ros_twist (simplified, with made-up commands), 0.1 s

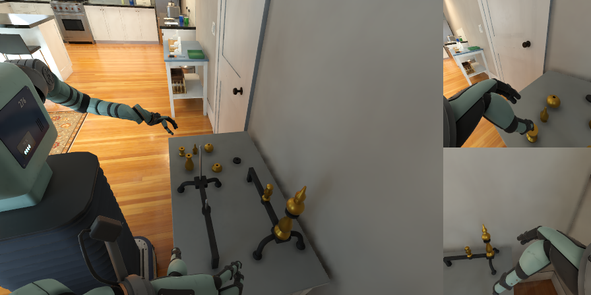R 435 -419 1216, 36 61 -71, 86 -50 0, 81, tips 13 -10 103, 18 89 104, 3 90 105. L 453 343 938, 56 -28 -78, -44 -90 2, 46, tips 13 -10 105, 18 -69 106, 4 -68 105. Base. Camera 401 -538 1552, 27 72 -64, 95 -30 6

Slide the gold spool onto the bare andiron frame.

right_twist: {linear: {x: 0.000, y: 0.000, z: 0.000}, angular: {x: 0.00, y: 0.00, z: 0.00}}
right_gripper: {position: 0.081}
right_thumb: {thumb_x: 0.000, thumb_y: 0.000, thumb_z: 0.000}
right_index: {index_x: 0.000, index_y: 0.000, index_z: 0.000}
right_middle: {middle_x: 0.000, middle_y: 0.000, middle_z: 0.000}
left_twist: {linear: {x: 0.015, y: 0.000, z: -0.221}, angular: {x: 0.08, y: 0.05, z: 0.49}}
left_gripper: {position: 0.046}
left_thumb: {thumb_x: 0.000, thumb_y: 0.000, thumb_z: 0.000}
left_index: {index_x: 0.000, index_y: 0.000, index_z: 0.000}
left_middle: {middle_x: 0.000, middle_y: 0.000, middle_z: 0.000}
cmd_vel: {linear: {x: 0.000, y: 0.000}, angular: {z: 0.00}}
